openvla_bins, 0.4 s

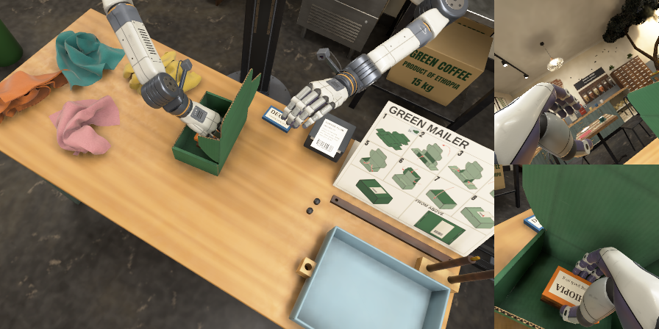R -109 -116 961, 2 22 98, 92 37 -11, 53, tips 16 11 124, 21 78 125, 4 78 125, -13 78 121, -27 76 109. L 101 -103 713, -68 70 20, 34 6 94, 52, tips 15 -13 125, 21 -80 126, 4 -80 125, -12 -81 122, -27 -83 109. Base. Camera 884, 7 -43 -90

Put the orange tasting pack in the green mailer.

129 135 140 128 128 128 101 128 128 128 128 128 128 128 128 128 128 128 128 128 128 128 128 128 128 128 128 128 137 128 128 128 128 128 128 128 128 128 128 128 128 128 128 128 128 128 128
